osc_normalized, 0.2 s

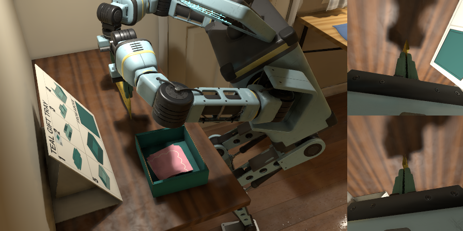R 591 -152 125, 0 0 -100, -96 -26 0, 2. L 534 57 125, 0 1 -100, 97 26 0, 2. Base. Camera 473 998 823, -8 -76 -65, -100 9 2

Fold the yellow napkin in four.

[0.045, 0.084, 0.002, -0.003, 0.006, -0.009, 0.98, 0.050, 0.086, -0.005, -0.002, 0.000, -0.011, 0.95, 0.000, 0.000, 0.000]
